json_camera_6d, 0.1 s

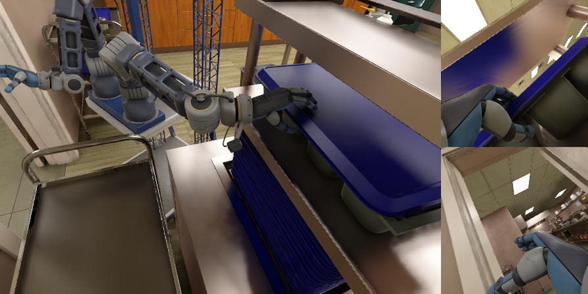R -693 -203 695, -28 57 -78, -82 -56 -11, 81, tips 13 -10 103, 18 89 104, 3 90 105, -11 90 102. L 178 -61 500, 83 39 40, -56 64 53, 51, tips 13 -8 104, 18 -71 105, 3 -72 105, -10 -72 102. Camera 1551, 7 -71 -70
{"right": {"position": [-0.693, -0.203, 0.695], "rotation": [0.494, -0.609, -0.621, -0.824, -0.556, -0.111], "gripper": 0.081, "thumb": [0.013, -0.010, 0.103], "index": [0.018, 0.089, 0.104], "middle": [0.003, 0.090, 0.105], "ring": [-0.011, 0.090, 0.102]}, "left": {"position": [0.178, -0.061, 0.500], "rotation": [0.049, 0.658, -0.751, -0.557, 0.642, 0.526], "gripper": 0.051, "thumb": [0.013, -0.008, 0.104], "index": [0.018, -0.071, 0.105], "middle": [0.003, -0.072, 0.105], "ring": [-0.010, -0.072, 0.102]}}

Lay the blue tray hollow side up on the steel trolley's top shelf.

{"right": {"position": [-0.693, -0.203, 0.695], "rotation": [0.494, -0.609, -0.620, -0.824, -0.556, -0.110], "gripper": 0.081, "thumb": [0.013, -0.010, 0.103], "index": [0.018, 0.089, 0.104], "middle": [0.003, 0.090, 0.105], "ring": [-0.011, 0.090, 0.102]}, "left": {"position": [0.178, -0.057, 0.504], "rotation": [0.050, 0.660, -0.750, -0.561, 0.640, 0.526], "gripper": 0.050, "thumb": [0.013, -0.008, 0.104], "index": [0.018, -0.070, 0.105], "middle": [0.003, -0.071, 0.105], "ring": [-0.011, -0.071, 0.102]}}
